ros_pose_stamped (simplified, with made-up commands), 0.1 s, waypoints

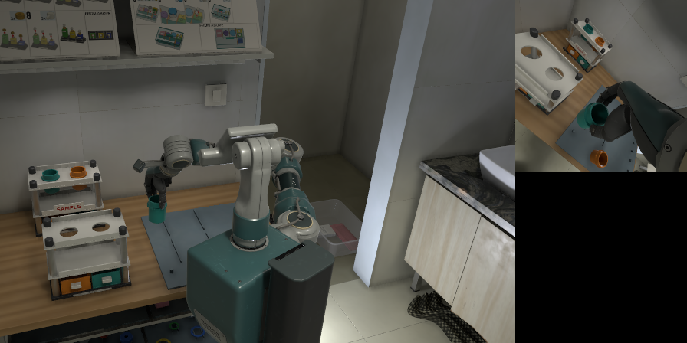R 527 -98 289, -1 0 -100, 99 -17 -1, 44, tips 15 16 125, 24 74 126, 6 76 126, -10 42 56, -22 42 51. Base. Camera -563 638 1092, 61 -64 -47, -70 -71 7
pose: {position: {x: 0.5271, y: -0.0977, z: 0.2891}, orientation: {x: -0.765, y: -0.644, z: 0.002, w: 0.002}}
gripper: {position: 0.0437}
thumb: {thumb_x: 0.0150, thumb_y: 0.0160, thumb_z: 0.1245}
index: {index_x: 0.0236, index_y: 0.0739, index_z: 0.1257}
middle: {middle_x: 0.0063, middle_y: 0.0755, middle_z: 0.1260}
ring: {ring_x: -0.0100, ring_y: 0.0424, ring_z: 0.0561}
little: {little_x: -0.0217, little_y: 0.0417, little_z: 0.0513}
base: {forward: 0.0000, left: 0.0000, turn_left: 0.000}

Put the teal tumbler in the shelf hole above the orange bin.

pose: {position: {x: 0.5451, y: -0.0693, z: 0.2903}, orientation: {x: -0.771, y: -0.637, z: -0.002, w: 0.002}}
gripper: {position: 0.0293}
thumb: {thumb_x: 0.0162, thumb_y: 0.0302, thumb_z: 0.1225}
index: {index_x: 0.0227, index_y: 0.0660, index_z: 0.1245}
middle: {middle_x: 0.0063, middle_y: 0.0664, middle_z: 0.1235}
ring: {ring_x: -0.0104, ring_y: 0.0419, ring_z: 0.0565}
little: {little_x: -0.0211, little_y: 0.0409, little_z: 0.0520}
base: {forward: 0.0000, left: -0.0004, turn_left: -0.001}
